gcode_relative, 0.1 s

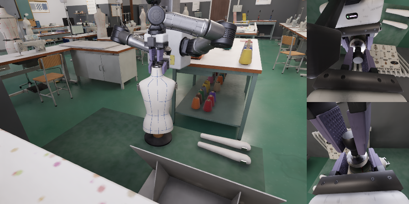R 524 265 408, 90 38 -20, 39 -92 0, 54. L 526 265 462, 0 0 -100, -9 100 0, 26. Base. Camera 1167 736 647, -70 -54 -46, -60 80 -3

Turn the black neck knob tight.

T1 G91 G1 X0.0 Y0.0 Z0.0 A0.0 B0.0 C0.0 S44.5
T2 G91 G1 X0.0 Y0.0 Z0.0 A0.0 B0.0 C-6.5 S36.0
